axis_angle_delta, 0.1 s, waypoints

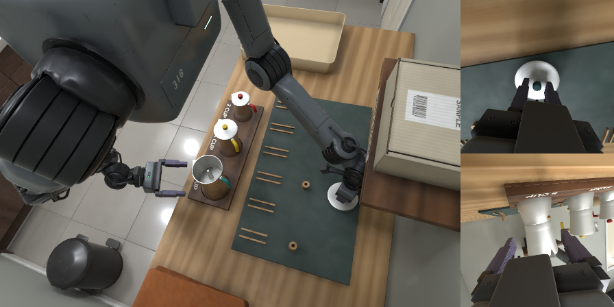R -51 -94 109, 90 33 -27, -35 94 0, 94. L 463 34 42, 0 0 -100, -31 -95 0, 34. Base. Camera 321 -326 970, -26 38 -89, 93 33 -13

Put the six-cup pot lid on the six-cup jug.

right position: 0.1 0.1 0.0; rotation: -0.54 0.00 0.84 0.2
left position: 0.0 0.0 0.1; rotation: -0.98 -0.21 -0.07 0.2; gripper: 1.2
base: 0.0 0.0 0.0
